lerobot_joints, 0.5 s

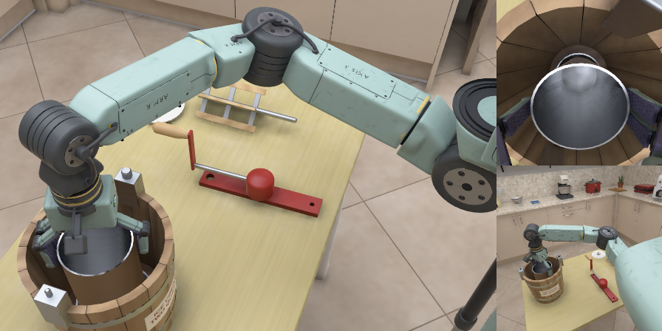R joints 1 103 -83 83 -78 98 -44, 653 378 175, 1 0 -100, 79 61 1, 120. Torso joints 597. Base. Camera 222 649 887, 35 -56 -75, -85 -53 0
{"j1.pos": 1.1, "j2.pos": 103.1, "j3.pos": -82.9, "j4.pos": 82.9, "j5.pos": -78.3, "j6.pos": 98.3, "j7.pos": -44.0, "grip.pos": 100, "t1.pos": 596.6, "forward.pos": 0.0, "left.pos": 0.0, "turn_left.pos": 0.0}

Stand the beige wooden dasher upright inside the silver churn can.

{"j1.pos": 11.4, "j2.pos": 107.9, "j3.pos": -75.5, "j4.pos": 90.9, "j5.pos": -74.2, "j6.pos": 102.8, "j7.pos": -49.6, "grip.pos": 100, "t1.pos": 596.6, "forward.pos": 0.0, "left.pos": 0.0, "turn_left.pos": 0.0}
